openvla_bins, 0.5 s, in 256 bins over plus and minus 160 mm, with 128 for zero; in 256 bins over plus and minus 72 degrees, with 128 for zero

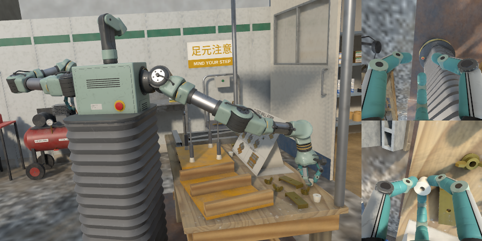R 568 262 1211, 27 93 23, -95 23 20, 21, tips 0 -16 146, 17 10 146, -17 10 147. L -634 -79 1651, 7 98 20, 72 -19 67, 41, tips 0 28 146, 25 -14 147, -25 -14 147. Base. Camera 537, -7 -98 -21

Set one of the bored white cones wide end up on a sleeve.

72 53 126 126 103 123 12 128 128 128 128 128 128 128 128 128 128 128 128 128 128 128 73 128 128 128 128 128 128 128 128 128 128 128 128
